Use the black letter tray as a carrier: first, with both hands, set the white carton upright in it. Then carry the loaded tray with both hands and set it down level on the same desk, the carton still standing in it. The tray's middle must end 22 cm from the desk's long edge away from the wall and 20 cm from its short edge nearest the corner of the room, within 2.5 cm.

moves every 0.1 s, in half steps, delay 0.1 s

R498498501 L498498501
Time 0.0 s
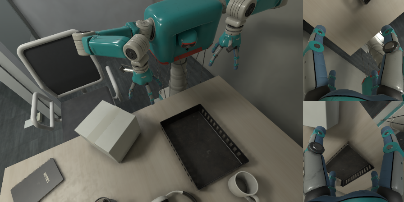C552 R477623362501600500591499541126t500427623i572500623m500572623r428500623e417581402 L568614397500600500409500459126t500573623i573500623m500427623r427500623e624572442

R498496501 L498500501
Re502506499 L500506503e502514499
Re502514499 L501514502e502524496
R500496503e503520497 L500522500e503532495
Re505524496 L498526501e503536495
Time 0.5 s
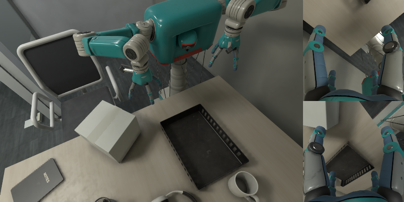C552 R477623362500600500591499541126t500427623i572500623m500572623r428500623e418583402 L568617397500600500409500459126t500573623i573500623m500427623r427500623e624576441

Re506528495 L498532501e503540495
Re506530495 L500534500e503542495
Re508530493 L498534501e503542495
Re508532493 L500534503e505542493
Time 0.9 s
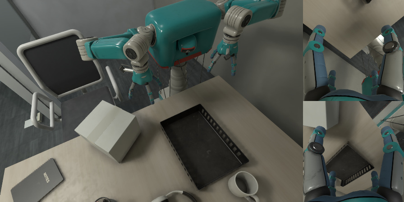C552 R477623362501600500591499541126t500427623i572500623m500572623r428500623e419590401 L568625397500600500409500459126t500573623i573500623m500427623r427500623e625586440

Re508530493 L500530503e505540493
R500498500e508526493 L500526503e503536495
Re506522495 L498522501e503528495
L498514501e502522496
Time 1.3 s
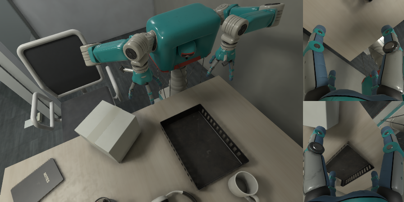C552 R477623362501600500591499541126t500427623i572500623m500572623r428500623e421596399 L568633397500600500409500459126t500573623i573500623m500427623r427500623e626593439

R500498503 L498506501
L500502503
hold
R498500501
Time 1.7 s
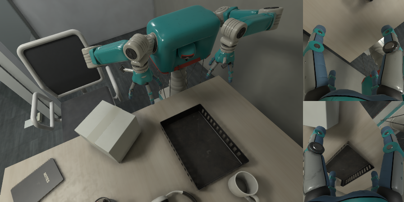C552 R478622362501600500591499541126t500427623i572500623m500572623r428500623e421597399 L568634397500600500409500459126t500573623i573500623m500427623r427500623e626595438

L498498501
hold
R498496504 L497498500
R495494507 L496500495500496503500
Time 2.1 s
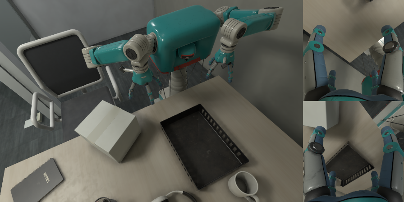C552 R477623363501600500591499541126t500427623i572500623m500572623r428500623e421597399 L568634397500600500409500459126t500573623i573500623m500427623r427500623e626595438

R491490511500502500500 L492504485499492508500
R483488514499506498500 L488510474499490514500
R473488518499510498500 L485514465499486520500
R459490520497518497500 L481514460499482523500
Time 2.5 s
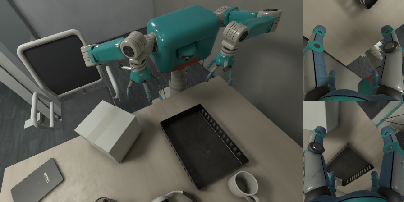C552 R474621365501600500593499537126t500427623i572500623m500572623r428500623e418596403 L565636391490599500413491452126t500573623i573500623m500427623r427500623e625598437

R448496519497524497500 L482514458499482523500
R439504516497528497500 L481514460497484521500
R434510513496532495500 L484514466497486518500
R431512510495534494500 L488510471499488517500
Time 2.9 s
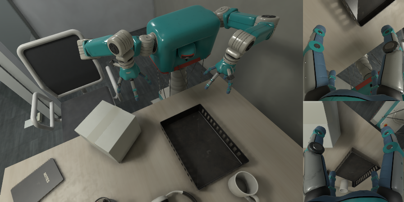C552 R461622368504600497599497517126t500427623i572500623m500572623r428500623e409594416 L561640382474597497422477441126t500573623i573500623m500427623r427500623e624604435

R430514508496534495500 L488508474499488514500
R433516508496534495500 L487508476498490513500
R433516508496536495500 L489508478498490513500
R432516507496536495500 L491508481499490511500
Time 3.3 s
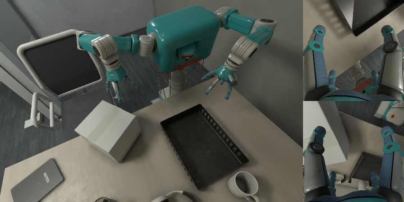C552 R446626370506600492599493490126t500427623i572500623m500572623r428500623e404592432 L558642377464593494430469436126t500573623i573500623m500427623r427500623e623608434

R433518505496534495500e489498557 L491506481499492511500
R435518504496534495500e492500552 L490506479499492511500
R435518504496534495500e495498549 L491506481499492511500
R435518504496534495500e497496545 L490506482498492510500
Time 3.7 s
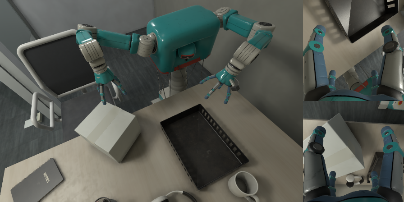C552 R429631371507599487592489462126t500427623i572500623m500572623r428500623e402591444 L556644371456589491438463431126t500573623i573500623m500427623r427500623e622611433

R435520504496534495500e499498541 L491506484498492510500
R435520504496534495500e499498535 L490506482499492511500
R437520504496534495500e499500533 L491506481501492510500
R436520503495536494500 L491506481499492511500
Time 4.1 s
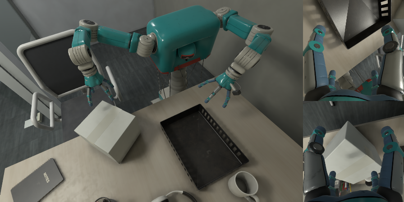C552 R417635371506598482580484442126t500427623i572500623m500572623r428500623e402591452 L554645368451586488445458428126t500573623i573500623m500427623r427500623e620614432

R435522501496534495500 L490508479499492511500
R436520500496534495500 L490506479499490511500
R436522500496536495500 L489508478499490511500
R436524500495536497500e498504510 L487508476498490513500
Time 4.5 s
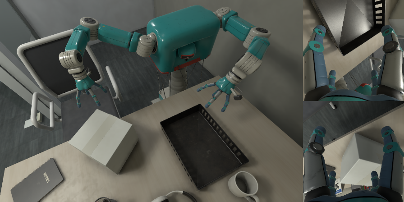C552 R402640372505597478561479423126t500427623i572500623m500572623r428500623e403590456 L551648363444582484454454424126t500573623i573500623m500427623r427500623e619617432

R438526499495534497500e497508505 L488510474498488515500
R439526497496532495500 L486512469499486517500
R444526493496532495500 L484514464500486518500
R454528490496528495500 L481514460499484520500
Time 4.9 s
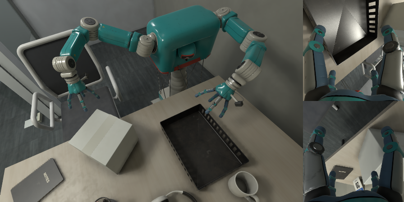C552 R388646371501596473539475411126t500427623i572500623m500572623r428500623e402591456 L548650355436574478468448421126t500573623i573500623m500427623r427500623e615622431

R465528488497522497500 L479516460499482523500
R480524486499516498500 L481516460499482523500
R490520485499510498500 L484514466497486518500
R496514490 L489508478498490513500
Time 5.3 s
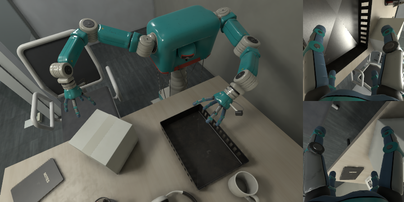C552 R383652367500596472527473407126t500427623i572500623m500572623r428500623e402592452 L544654346428563469487444418126t500573623i573500623m500427623r427500623e609627430

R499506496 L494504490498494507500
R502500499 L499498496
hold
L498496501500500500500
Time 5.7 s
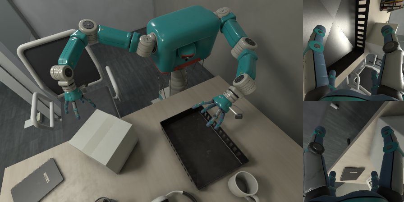C552 R383654367500596472526473407126t500427623i572500623m500572623r428500623e402592451 L543655345427560467491443418126t500573623i573500623m500427623r427500623e607628430

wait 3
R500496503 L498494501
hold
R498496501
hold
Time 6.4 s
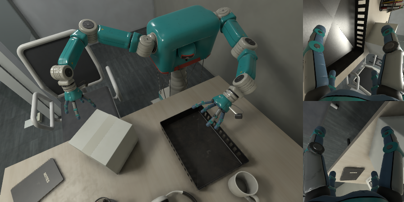C552 R383653367500596472526473407126t500427623i572500623m500572623r428500623e402592451 L543654345427560467491443418126t500573623i573500623m500427623r427500623e607628430

hold
R498498494
R495498483
R492498467500498500500
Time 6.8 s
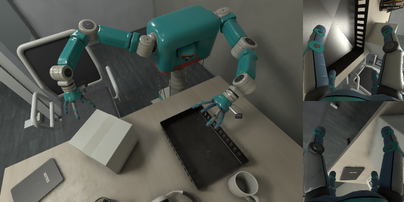C552 R383653365500596472526473407126t500427623i572500623m500572623r428500623e402592449 L543654345427560467491443418126t500573623i573500623m500427623r427500623e607628430

R489498457500496500500
R488502447500494500500 L498504501
R488510441500494500500 L498514501
R492524443 L497530500
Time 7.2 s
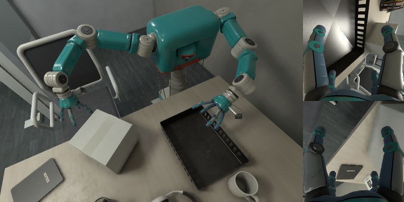C552 R380655352501596472530473409126t500427623i572500623m500572623r428500623e402595437 L543657345427560467491443418126t500573623i573500623m500427623r427500623e607629430

R498536449498498501500 L496542498
R503540458 L498548501
R509538465 L501546504
R516526473 L508532506
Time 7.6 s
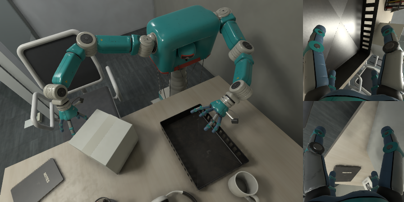C552 R381664343501596472531473409126t500427623i572500623m500572623r428500623e404598426 L542666345427560467491443418126t500573623i573500623m500427623r427500623e606634431

R520514477500498500500 L512518508
R524502476500496500500 L515506508
R532498472500492500500 L516504510
R541498464500488500500 L516498510
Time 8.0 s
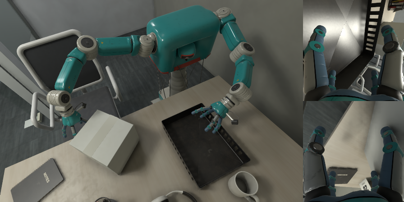C552 R386666338502596472534473410126t500427623i571500624m500571624r428500623e405599421 L545669346427560467490443418126t500573623i572500624m500428623r427500623e610636432

R544496462500486500500i502500499m500502499 L518498514
R548496458500482500500 L518498514
R551496455500480500500i503500499 L519498515i502500499
R557496453499480498500i503500499m500503499 L522498516
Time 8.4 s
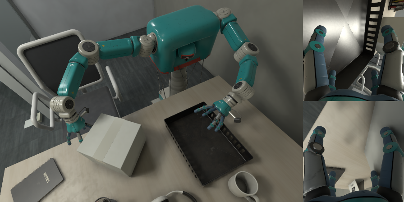C552 R397666327506596473547474416126t500427623i571500624m500571624r428500623e409601412 L549669349428560467491443418126t500573623i572500623m500428623r427500623e617638433

R558496454499480498500i503500499 L523498517
R561496454498478501500i503500499 L521498518
R562496456498476501500i503500499e531506457 L521498518
R565496459500476500500e534506457 L524496519
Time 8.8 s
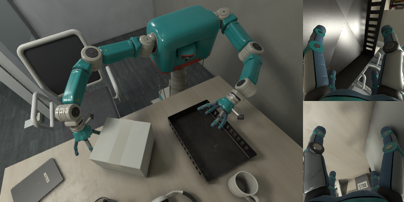C552 R410666317510596474561473425126t500427623i573500623m500572623r428500623e414604403 L554669353428560467490443418126t500573623i573500623m500428623r427500623e624639436

R566494460500476500500e535508458 L524496519
R565496465500476500500i502500499 L523496520
R565496467500476500500 L523498520
R567496470499476498500 L526498520
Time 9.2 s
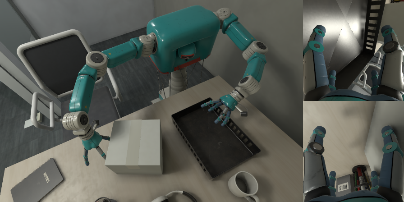C552 R423666309514596476572474436126t500427623i573500623m500572624r428500623e422606394 L559669356427560467491443418126t500573623i573500623m500428623r427500623e631640439

R567496473499476498500 L524498519
R567496476500476500500i501500499 L523498520
R567496479500476500500 L523498520
R568498483498476501500 L523496520
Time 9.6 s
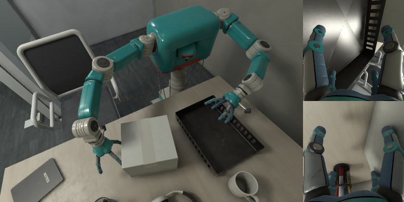C552 R440666303519596480583473452126t500427623i573500623m500572624r428500623e430608387 L565669361428560467491443418126t500573623i573500623m500428623r427500623e637641442

R568498486498476501500i501500500 L523496520
R567496489500476500500i501500500m500503499 L524496519
R567496495500476500500i500500501 L526498520
R566496503500480500500i499500500 L527498522
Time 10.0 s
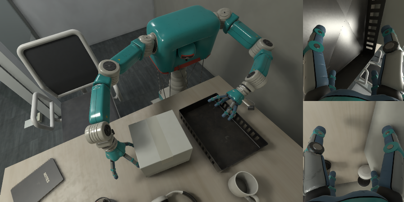C552 R455666301522596483591474467126t500427623i574500623m500572624r428500623e438609382 L570669365428560467490443418126t500573623i573500623m500428623r427500623e643642446

R566496511500486500500m500504498 L525496523
R560496520500492500500 L524496521
R548496522 L524496519
R531498518m500502499 L519498515
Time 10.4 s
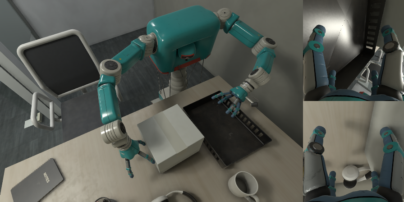C552 R466666303523596485592474472126t500427623i570500624m500574623r428500623e438607382 L575669368428560467491443418126t500573623i573500623m500428623r427500623e649642450

R519498513i503500499 L511498512
R509498508i504500499m500501500 L507498508
Ri505500499m500501500
Rm500499500
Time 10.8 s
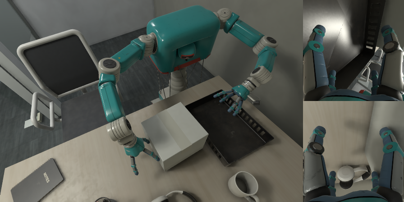C552 R469666305523596485592474472126t500427623i571500624m500574623r428500623e437607383 L577669370428560467491443418126t500573623i573500623m500428623r427500623e650642451

Ri505500498m500499500
R497496503
Ri504500498 Li499500500
L498496501
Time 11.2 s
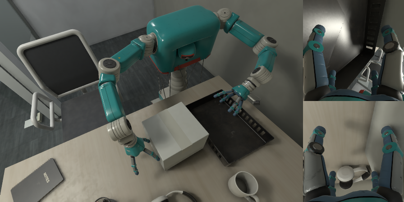C552 R468666305523596485592474472126t500427623i574500623m500573623r428500623e437607383 L577669370427560467491443418126t500573623i573500623m500428623r427500623e650642451

R493492498 L496488501
R488484495 L493478498
R481470493i499500500 L493460498
R478456493500498497500i497500501 L494446500
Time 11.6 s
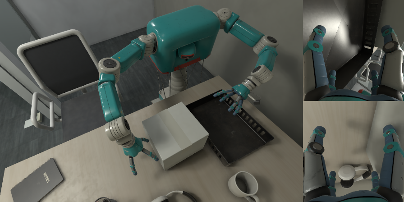C552 R466663304523596485592474472126t500427623i575500622m500573623r428500623e438606383 L576665369427560467491443418126t500573623i572500623m500428623r427500623e650640450

R482446497502496493500 L487436498496500501500
R486442505504496489500 L476438494493500501500
R491442514505494482500 L461446489487500501500
R497446521506492476500 L446456484484500500500
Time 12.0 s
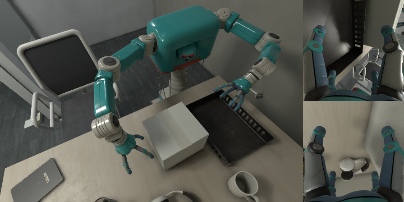C552 R463651305532594488590466474126t500427623i573500623m500573623r428500623e438604383 L571652368427558463491439421126t500573623i572500623m500428623r427500623e648634447

R501454526508490472500 L436464482483500499500
R502458527509488471500 L432466480482500500500
R507462529510488472500 L432466480482498500500
R511464530510490472500 L433468479482498500500
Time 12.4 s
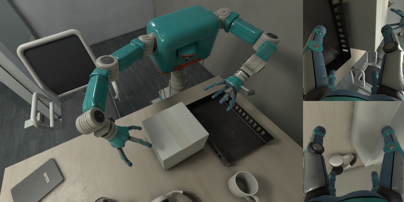C552 R465641311554584499582447479126t500427623i573500623m500573623r428500623e437604384 L554644362427552455491428431126t500573623i572500623m500428623r427500623e641630441

R513468533509490471500 L431466478480500502500
R516472536509490471500 L431466478482500500500
R519476537509490471500 L432468480482500500500
R520478535509490471500 L433468481482500500500
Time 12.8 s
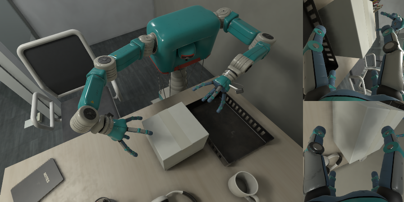C552 R469636318569572507572433480126t500427623i573500623m500573623r428500623e432605386 L541638358427546449491420441126t500573623i572500623m500428623r427500623e630627436

R522480534509490474500 L439470482482498500500
R521484530507490478500e488502508 L449474484484498500500
R514490522505494485500 L464482489490500501500
R509492513503496492500 L478488493494500500500
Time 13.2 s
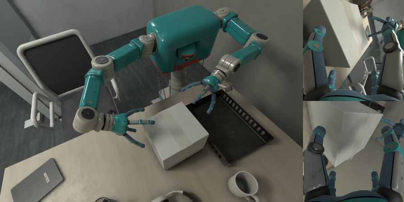C552 R474632324580558515560423481126t500427623i573500623m500573623r428500623e429606388 L529633354427539444492414450126t500573623i572500623m500428623r427500623e621624432

R502496506502498496500 L490492498
hold
hold
R500496503
hold
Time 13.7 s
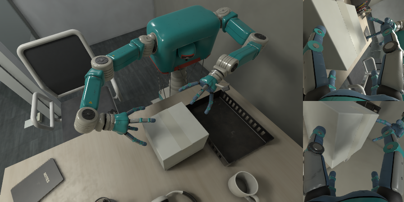C552 R474632325580557516560422481126t500427623i573500623m500573623r428500623e429606388 L529633354427539443492414450126t500573623i572500623m500428623r427500623e620624432

hold
R503508500 L500508497
R507520496 L499520493
R513536494 L498538486
R520550493500502500500 L497550479500502500500
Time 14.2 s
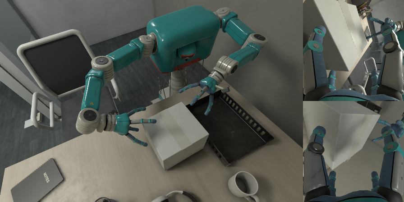C552 R475636324580557516560422481126t500427623i573500623m500573623r428500623e429608388 L529636352427539443492414450126t500573623i572500623m500428623r427500623e619627432

R524550495 L493550477
R524540500 L489540478
R525524507 L483524483
R526510512 L478510487
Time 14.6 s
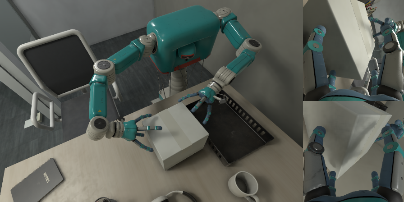C552 R481646323580557516559422480126t500427623i573500623m500573623r428500623e430611387 L527647347427539444492414450126t500573623i572500623m500428623r427500623e612633431

R523502514 L475502490
R520500514 L479498492
R520500514 L482498495i499500501
R521498511t500503501r504500502 L480498496
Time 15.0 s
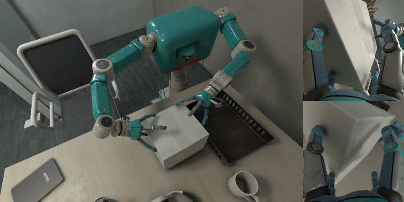C552 R484647324580559513560423480126t500424622i573500623m500573623r423500621e428610389 L524647345428540444491414450126t500573623i574500622m500425622r427500623e607632431

R519498510r507500503 Lm500504502
R519498510503496495500t500506502 Li497500502
Rt500507503r510500504 Li496500502m500506503
R519498510t500508503r511500504 Li495500503m500507503
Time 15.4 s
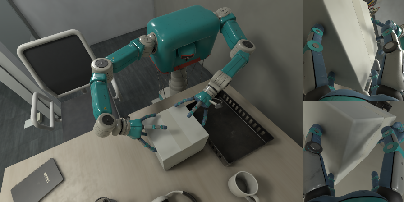C552 R484647324579560512561423480126t500423621i573500623m500573623r422500620e427610389 L523647344428541444490414449126t500573623i576500622m500424621r427500623e606631430

Rt500508504r512500505
R519494510t500509504r513500505 L486494502i494500502m500508503
R519488510t500510504r514500506 L486488502i493500502
R521474511t500511504r514500506 L487474503m500509504
R521458511r515500506 L488456505i492500503m500510504
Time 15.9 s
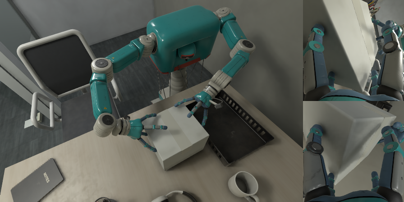C552 R484646324579560513561423480126t500424622i573500623m500573623r423500621e427609389 L523646344429542444490415449126t500573623i576500621m500422621r427500623e607630430

R521442511t500511504r516500506 L488438508i491500504m500512505
R521434511t500512505r516500506 L488428508i490500504m500514506
R521430511r517500506 L490426504i489500505m500515506
R522434510t500513505 L490430504i488500505m500516506
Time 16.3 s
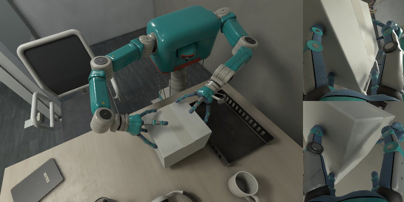C552 R485635325579559513561423480126t500425622i573500623m500573623r424500622e428606389 L524636344429542444490415449126t500573623i576500622m500422621r427500623e608623430

R522450510r518500506 L488444505m500517506
R519466510t500513504 L487460506i488500504m500518506
R518478508t500514504r519500506 Li487500504
Rr520500506 L483486505m500519506
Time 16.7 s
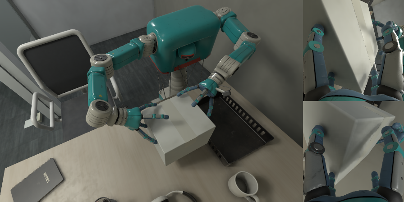C552 R486627325579559513561423480126t500425623i573500623m500573623r424500622e430604389 L526627344429542444490415449126t500573623i575500622m500423621r427500623e608619430

Rt500514504 Li486500505m500520507
Rr520500506
R518492511t500515504r521500506 L483488505i485500505m500521507
R523490514 L490488506m500522507
R533488519t500515505r522500506 L499486511i484500505m500523507
